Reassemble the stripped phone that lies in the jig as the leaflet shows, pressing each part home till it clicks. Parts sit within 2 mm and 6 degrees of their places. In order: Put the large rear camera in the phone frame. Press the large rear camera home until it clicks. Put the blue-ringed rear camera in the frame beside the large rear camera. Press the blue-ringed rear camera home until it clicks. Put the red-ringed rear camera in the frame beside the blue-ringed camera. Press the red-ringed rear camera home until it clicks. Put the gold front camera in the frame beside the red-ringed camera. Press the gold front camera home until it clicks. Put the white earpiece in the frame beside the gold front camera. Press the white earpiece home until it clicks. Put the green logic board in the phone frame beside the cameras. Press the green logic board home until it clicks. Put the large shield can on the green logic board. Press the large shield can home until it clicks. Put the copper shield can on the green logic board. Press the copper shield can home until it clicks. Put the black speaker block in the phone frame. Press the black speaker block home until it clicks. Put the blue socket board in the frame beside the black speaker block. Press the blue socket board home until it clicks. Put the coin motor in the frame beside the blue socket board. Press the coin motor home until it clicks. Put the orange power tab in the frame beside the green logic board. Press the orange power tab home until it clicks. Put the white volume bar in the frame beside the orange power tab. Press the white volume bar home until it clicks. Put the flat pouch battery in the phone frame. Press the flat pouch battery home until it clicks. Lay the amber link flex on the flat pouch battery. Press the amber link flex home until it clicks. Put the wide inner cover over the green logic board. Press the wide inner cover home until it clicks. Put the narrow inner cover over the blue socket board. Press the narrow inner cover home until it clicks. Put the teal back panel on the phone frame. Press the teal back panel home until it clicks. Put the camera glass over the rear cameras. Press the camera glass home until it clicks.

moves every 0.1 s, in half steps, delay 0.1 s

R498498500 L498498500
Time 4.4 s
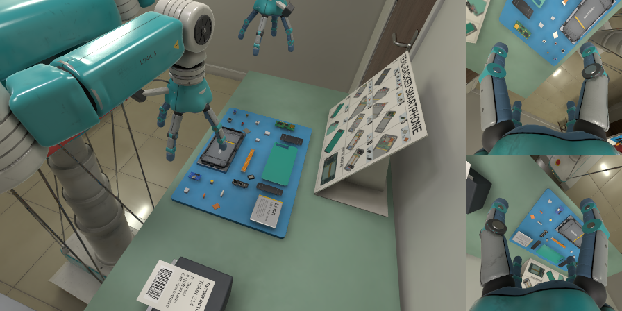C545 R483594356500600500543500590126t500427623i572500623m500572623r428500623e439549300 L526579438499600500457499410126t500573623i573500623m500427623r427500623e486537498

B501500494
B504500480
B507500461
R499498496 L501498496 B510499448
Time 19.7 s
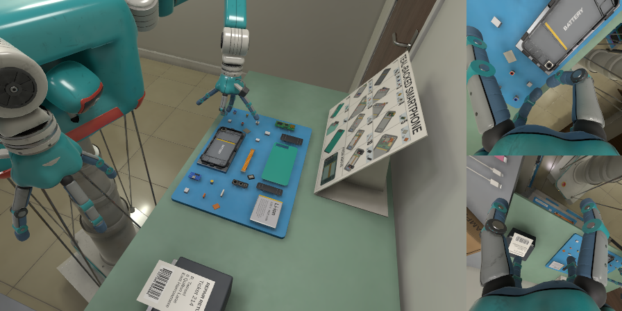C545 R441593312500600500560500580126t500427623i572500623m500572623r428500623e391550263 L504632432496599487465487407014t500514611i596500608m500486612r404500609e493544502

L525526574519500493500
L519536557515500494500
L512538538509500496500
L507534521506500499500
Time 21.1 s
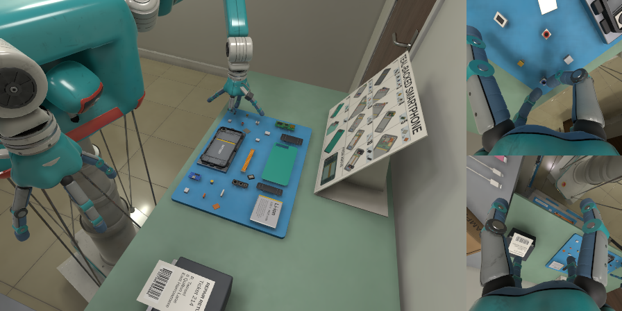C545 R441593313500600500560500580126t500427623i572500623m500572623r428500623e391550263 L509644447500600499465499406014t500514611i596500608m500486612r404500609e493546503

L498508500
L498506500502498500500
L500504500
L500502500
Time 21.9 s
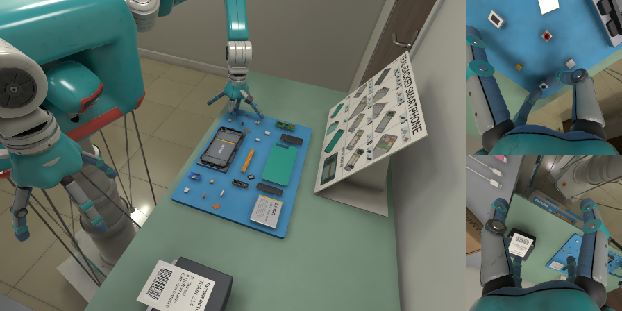C545 R441593313500600500560500580126t500427623i572500623m500572623r428500623e391550263 L509646446500600500466500406010t500512611i596500608m500488611r404500609e494547502

Lt500496500m500505500
Lt500496500m500505500
Lt500499499i499500501m500502498r501500501
Li497500503r503500502
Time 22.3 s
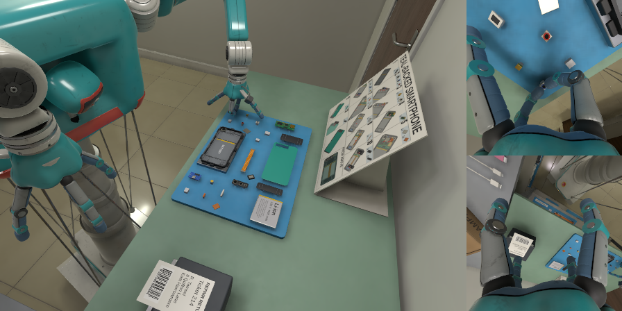C545 R441593313500600500560500580126t500427623i572500623m500572623r428500623e391550263 L509645446500600500466500406006t500510611i596500609m500490611r404500609e494547502

Li496500503r503500503
Li496500504m500501499r503500503
Lr503500503
Li497500502r501500501
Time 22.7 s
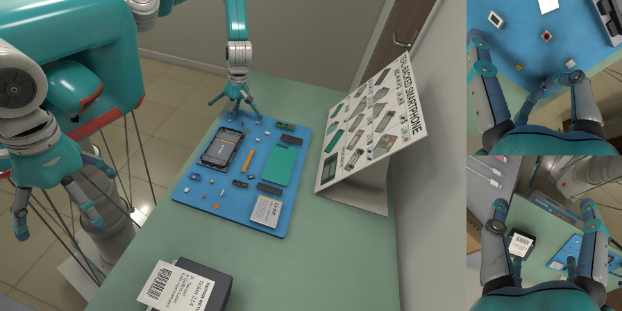C545 R441593313500600500560500580126t500427623i572500623m500572623r428500623e391550263 L509646446500600500466500406006t500510611i592500612m500490610r408500612e494547502

Li499500501
L500496500
L500484500i499500501
L497470497i501500499
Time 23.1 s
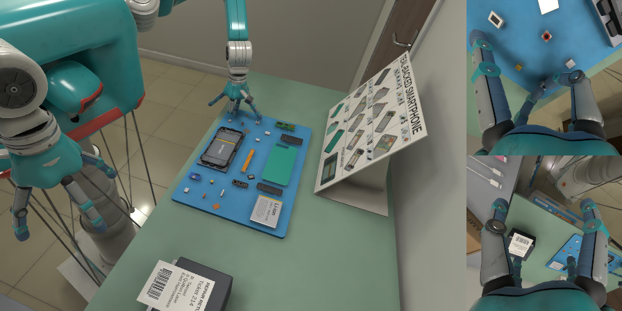C545 R441593313500600500560500580126t500427623i572500623m500572623r428500623e391550263 L509644446500600500466500406006t500510610i591500613m500490611r408500612e494547502

L493460481
L491458463
L489466441i499500500
L485478425i498500501
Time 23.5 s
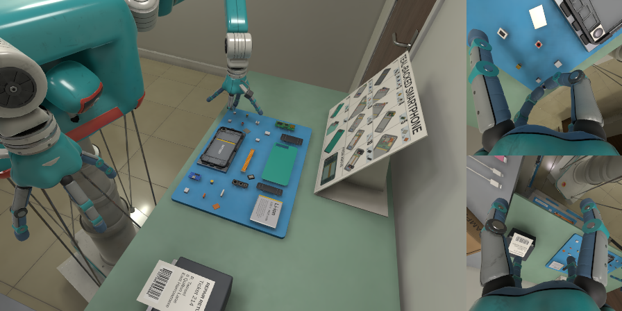C545 R441593313500600500560500580126t500427623i572500623m500572623r428500623e391550263 L507636436500600500466500406006t500510610i591500613m500490611r408500612e496546500

L484492421498502500500e553524447
L485502423i499500501
L488512437500500498500
L490520453
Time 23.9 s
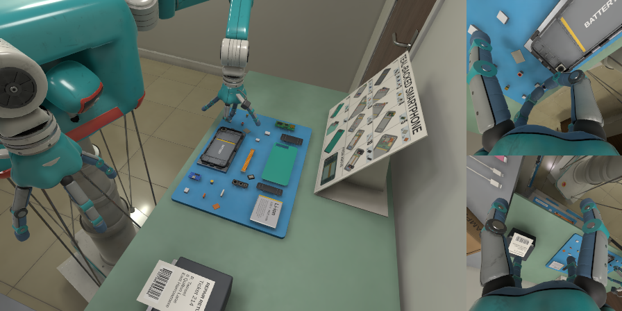C545 R441593312500600500560500580126t500427623i572500623m500572623r428500623e391550263 L504638421500600500465500406006t500510610i590500613m500490611r408500612e507552489

L493522471
L495518487
L497510497
hold
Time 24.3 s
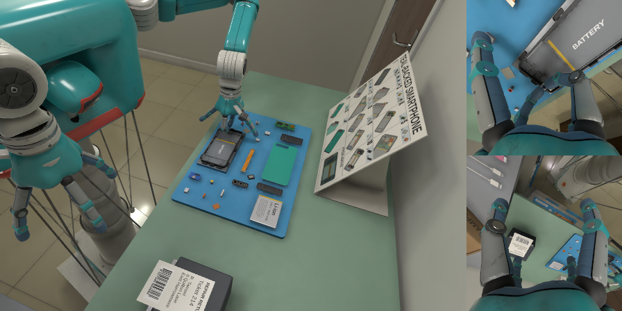C545 R441593313500600500560500580126t500427623i572500623m500572623r428500623e391550263 L504642418500600500465500406006t500510610i590500614m500490611r408500612e510556484

hold
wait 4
L500502500
L502506500500498500500
L502506500
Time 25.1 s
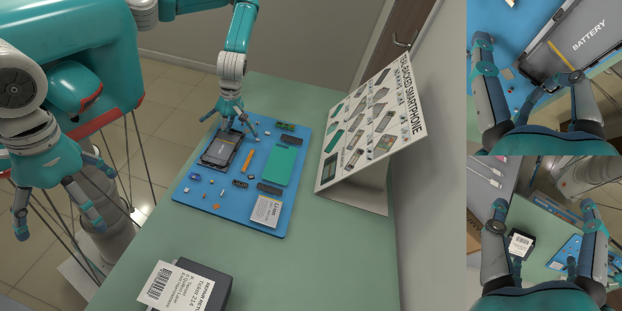C545 R441593313500600500560500580126t500427623i572500623m500572623r428500623e391550263 L504642418500600500466500406006t500510610i590500614m500490611r408500612e510557484

L500504500
hold
L498500500
Lm500501500
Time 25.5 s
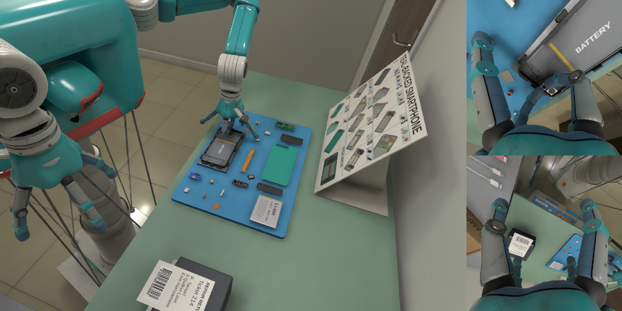C545 R441593313500600500560500580126t500427623i572500623m500572623r428500623e391550263 L504643418500600500466500406006t500510611i590500614m500490610r408500612e510557483

Lt500501500m500499500
Lt500502500m500497500
Lt500502500
hold
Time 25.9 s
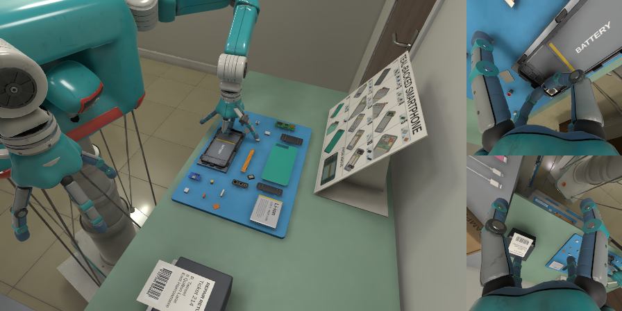C545 R441593312500600500560500580126t500427623i572500623m500572623r428500623e391550263 L504643418500600500466500406009t500511611i590500614m500489610r408500612e510558483

hold
Lm500499501
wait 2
L497488497494500501500
L496478493489500505500m500499501
L495478487481500507500t500501500i502500498r499500499
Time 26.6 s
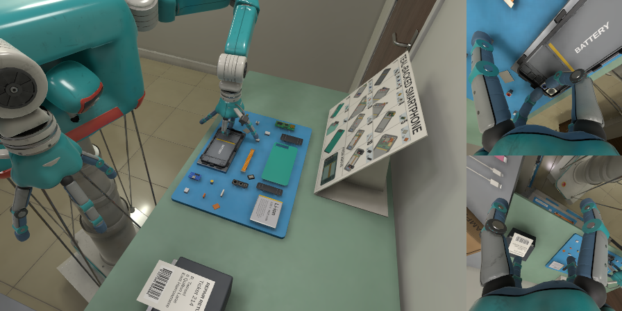C545 R441593312500600500560500580126t500427623i572500623m500572623r428500623e391550263 L504642417499600497466497406011t500512611i590500614m500488610r408500612e509556485

L491486480475500508500i504500497r497500498
L490494478473500509500i505500496r497500497
L491500480473500509500i504500497r497500497
L492504485477500508500i503500498r497500498
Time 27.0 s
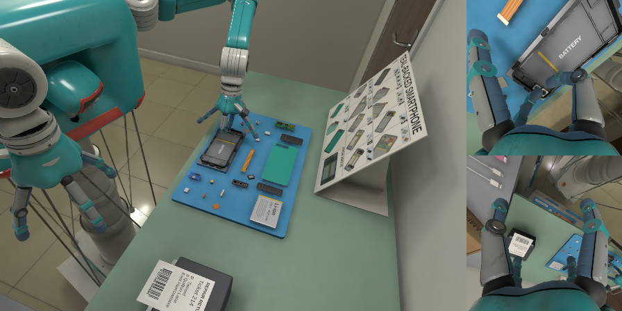C545 R441593313500600500560500580126t500427623i572500623m500572623r428500623e391550263 L502640413493598480467479408012t500513611i594500611m500487611r406500611e506555489

L495506489485500506500
L497506495i501500499
L498506499498500500500
L498508500r498500499
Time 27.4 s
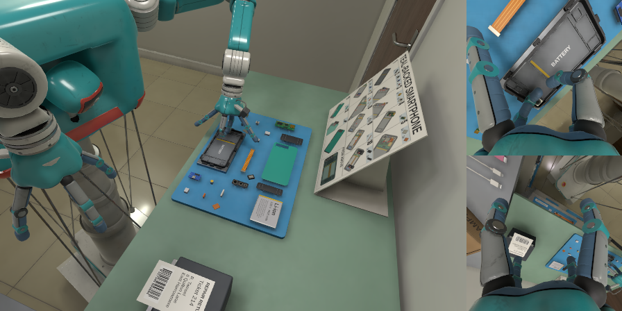C545 R441593312500600500560500580126t500427623i572500623m500572623r428500623e391550263 L501642410490595471468469411012t500513611i595500610m500488611r405500610e506556490

L499510502t500500501i502500498
L498512500r499500499
L498514500m500497502
L496514499m500496504
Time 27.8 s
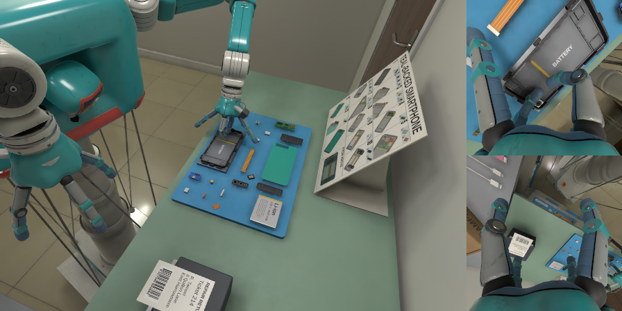C545 R441593313500600500560500580126t500427623i572500623m500572623r428500623e391550263 L502642411491595471468470410010t500513611i595500610m500490608r404500608e506557490

L496516499m500495505
hold
Lm500493506
Lm500492507
hold
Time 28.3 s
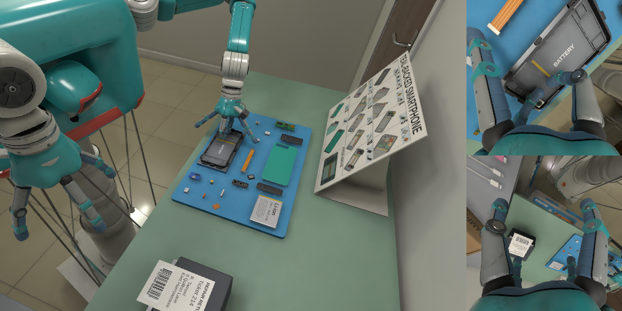C545 R441593313500600500560500580126t500427623i572500623m500572623r428500623e391550263 L502642411491596472467471410010t500513612i595500610m500490609r404500609e506557490

L496512499m500491507
L496500499m500490507
L498484500m500490507
L505466513502500501500
L515454527508500498500m500498501
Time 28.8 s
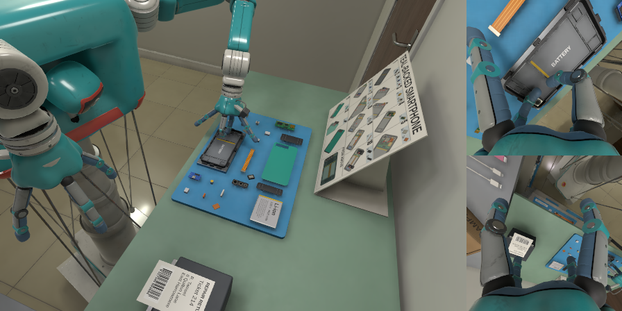C545 R442593312500600500560500580126t500427623i572500623m500572623r428500623e391550263 L502639411490596473468471410018t500513612i595500610m500481616r404500609e505554491

L530460544517500494500m500504497
L541478558525500492500m500505496
L545498563527502491500m500504496
L542514559526502489500
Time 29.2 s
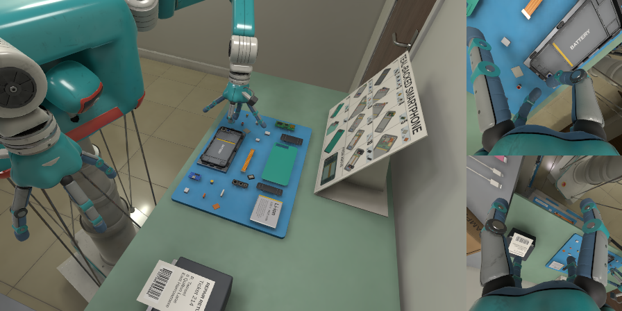C545 R441593312500600500560500580126t500427623i572500623m500572623r428500623e391550263 L511635425496599490466490407014t500513612i595500610m500486612r404500609e502550494

L533526547520500491500e503502497
L522532531513500495500m500501500e507508494
L513530517508500498500e510512489
L504526507504500499500
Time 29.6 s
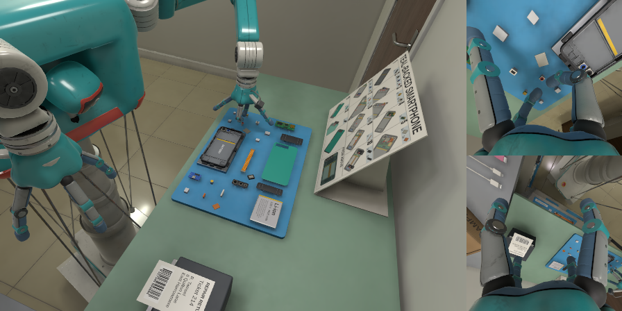C545 R441593313500600500560500580126t500427623i572500623m500572623r428500623e391550263 L516642431500600500465499406013t500513612i595500610m500487611r404500609e503551493

L500512502
hold
L498498500
hold
hold
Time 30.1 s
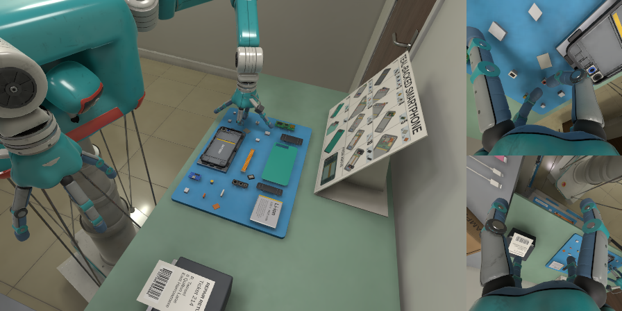C545 R441593312500600500560500580126t500427623i572500623m500572623r428500623e391550263 L516643431500600500465500406013t500513612i595500610m500487611r404500609e504552493

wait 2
L498502500
L500506500500498500500
L500508500
L498508500
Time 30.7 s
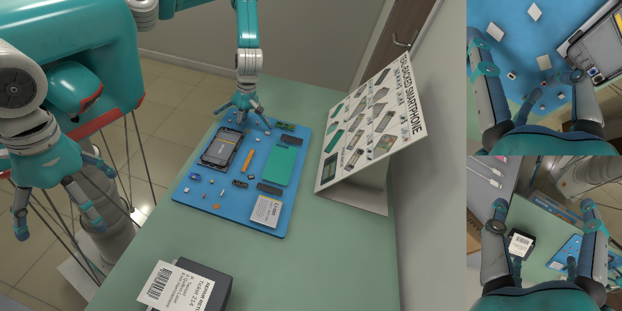C545 R441593313500600500560500580126t500427623i572500623m500572623r428500623e391550263 L516645431500600500466500406013t500513612i595500610m500487611r404500609e504553492

hold
L499502502
hold
hold
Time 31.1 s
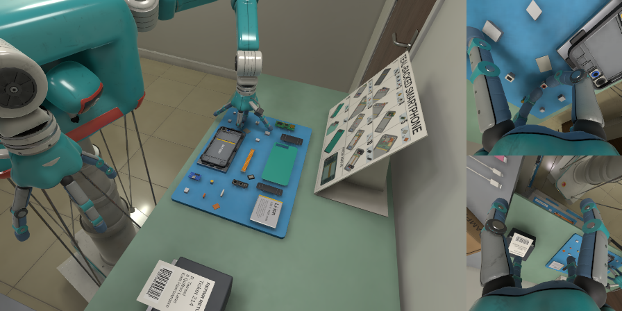C545 R441593313500600500560500580126t500427623i572500623m500572623r428500623e391550263 L516646431500600500466500406013t500513612i595500610m500487611r404500609e504554492

L500498500t500495500i501500499m500504500
Lm500505500
Lt500495500m500505500
Lt500494500m500505500
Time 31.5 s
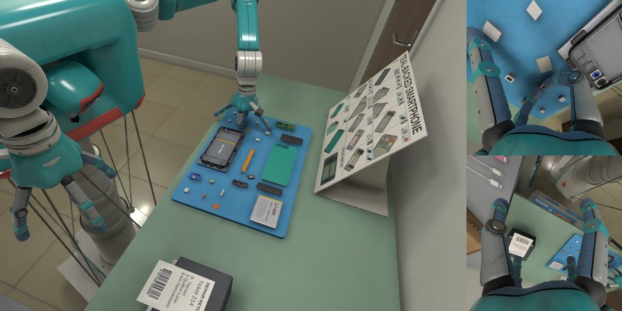C545 R441593313500600500560500580126t500427623i572500623m500572623r428500623e391550263 L516646431500600500466500406005t500509612i595500610m500490612r404500609e504554492

Lt500498498m500503498r501500501
Li500500499r503500502
Li499500501r503500503
Lt500499499m500502498r503500503
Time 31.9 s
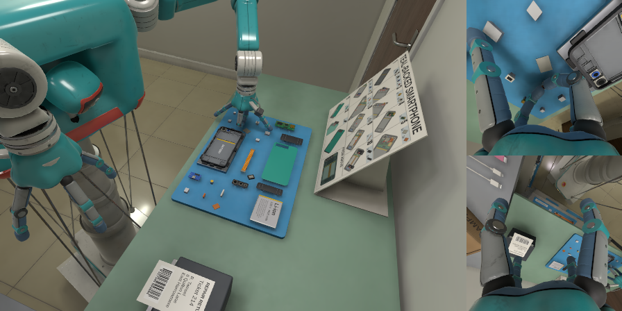C545 R441593313500600500560500580126t500427623i572500623m500572623r428500623e391550263 L516646431500600500466500406004t500508611i593500612m500491611r406500611e504554492

Lr503500503
Lr501500501
hold
L498496500
L498482499
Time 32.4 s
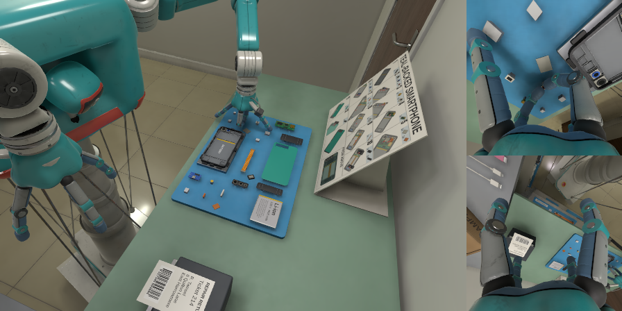C545 R441593313500600500560500580126t500427623i572500623m500572623r428500623e391550263 L516646431500600500466500406004t500508611i593500611m500491611r408500612e504554492

L494468493
L483464473
L470470454
L466484447
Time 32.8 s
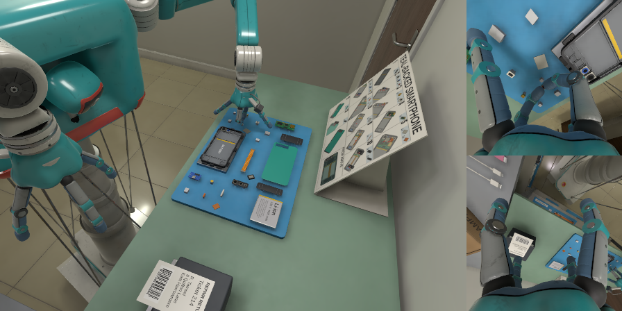C545 R441593313500600500560500580126t500427623i572500623m500572623r428500623e391550263 L513640427500600500466500406004t500508611i593500611m500491611r408500612e505553490

L469500450
L477510465
L484514479
L492510492
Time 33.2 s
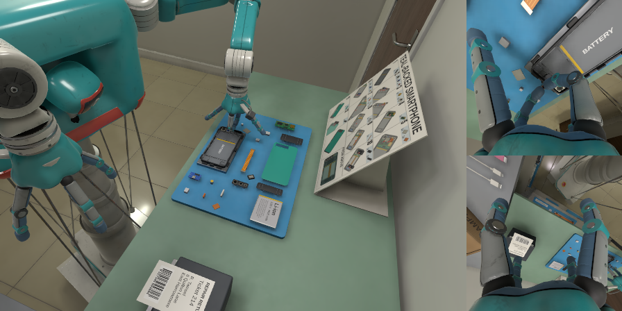C545 R441593312500600500560500580126t500427623i572500623m500572623r428500623e391550263 L507641417500600500466500406004t500508611i593500611m500491611r408500612e510557484

hold
hold
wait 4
L500500502
L500504502498502500500
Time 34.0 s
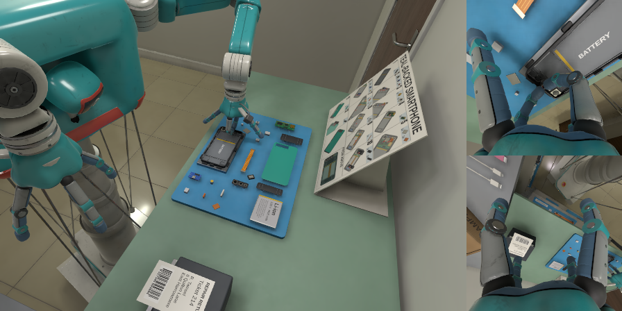C545 R441593312500600500560500580126t500427623i572500623m500572623r428500623e391550263 L507642417500600500466500406004t500508611i593500611m500491611r408500612e510557483

L499504502
L499502502
L498500500
L500500500i499500500
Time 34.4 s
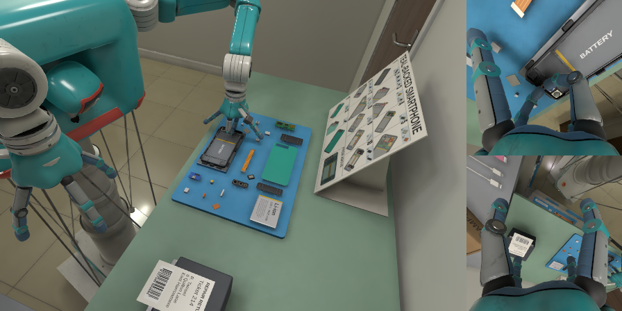C545 R441593313500600500560500580126t500427623i572500623m500572623r428500623e391550263 L507643417499600499465499406004t500508611i593500611m500491611r408500612e510558484

Lt500499500i499500500m500501500
Lt500501500i501500500m500499500
Lt500502499i499500501m500497500
Lt500504499m500496500
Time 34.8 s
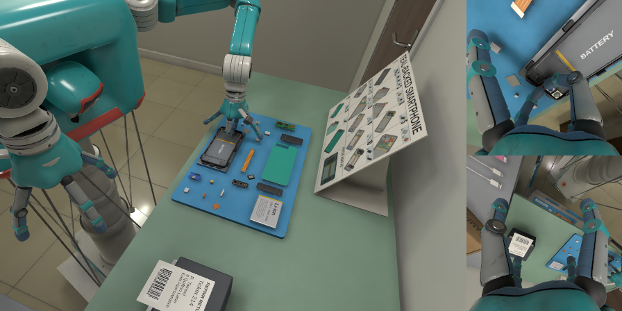C545 R441593313500600500560500580126t500427623i572500623m500572623r428500623e391550263 L507643417500600499465499406004t500508611i593500611m500491610r408500612e510558484

L498498500t500503500
Li500500501m500497501
Li501500500m500497501
Li502500499
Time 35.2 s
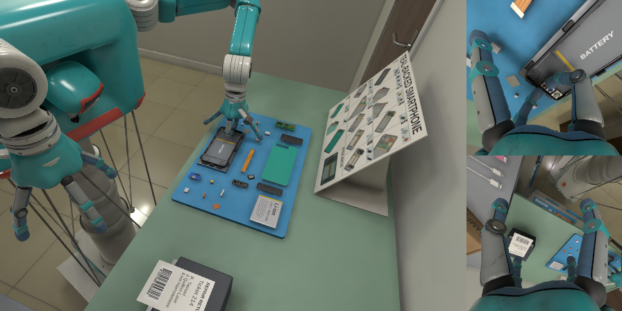C545 R441593313500600500560500580126t500427623i572500623m500572623r428500623e391550263 L507643417500600499465499406011t500512611i592500612m500487610r408500612e510558484

hold
hold
L497488497496500501500
L496478493491500504500
L495480487482500511500t500501500i503500498m500501500r498500499
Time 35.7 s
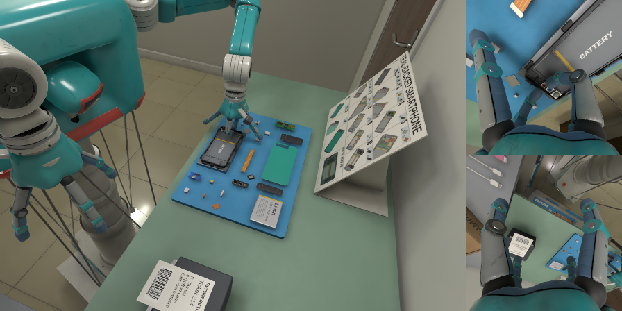C545 R441593312500600500560500580126t500427623i572500623m500572623r428500623e391550263 L507642416499600497465497406013t500512611i592500613m500486611r408500612e510557485

L491488480477500514500i504500497r497500498
L490496478475500515500t500501500r497500497
L491498480474502513500i502500498
L492502485480502511500i502500498r498500498
